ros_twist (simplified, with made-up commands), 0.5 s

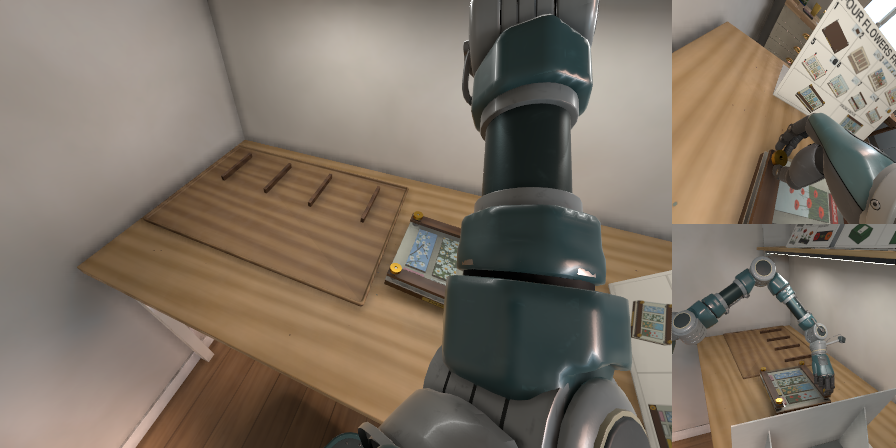R 135 -655 67, 0 -1 -100, -96 -29 0, 18, tips 12 27 125, 23 61 125, 6 60 124, -10 43 56, -22 42 51. Base. Head -38 46. Camera 117 -54 557, 55 -42 -72, -61 -79 0

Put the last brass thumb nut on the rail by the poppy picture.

twist: {linear: {x: 0.000, y: 0.001, z: 0.002}, angular: {x: 0.00, y: 0.00, z: -0.06}}
gripper: {position: 0.025}
thumb: {thumb_x: -0.002, thumb_y: -0.030, thumb_z: 0.005}
index: {index_x: 0.002, index_y: 0.015, index_z: 0.002}
middle: {middle_x: 0.000, middle_y: 0.015, middle_z: 0.004}
ring: {ring_x: 0.000, ring_y: 0.000, ring_z: 0.000}
little: {little_x: 0.000, little_y: 0.000, little_z: 0.000}
cmd_vel: {linear: {x: 0.000, y: 0.000}, angular: {z: 0.000}}
head: {pan: 0.00, tilt: 0.00}
